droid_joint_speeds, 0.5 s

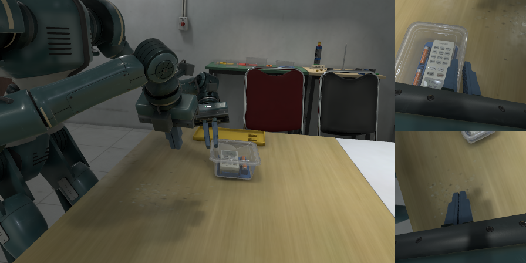R joints 50 40 -44 103 -94 88 -43, 457 -120 892, -1 53 -85, 100 3 0, 0. L joints 23 42 -31 110 -109 63 -45, 467 129 820, 31 -65 -69, -95 -26 -18, 10. Torso joints 340. Base. Camera 727 -807 1123, -30 92 -27, 95 32 4

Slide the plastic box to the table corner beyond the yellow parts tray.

[0.00, 0.00, 0.00, 0.00, 0.00, 0.00, 0.00, 0.95, 0.16, -0.08, 0.07, -0.36, -0.24, -0.11, 0.28, 0.93, 0.000, 0.000, 0.000, 0.000]
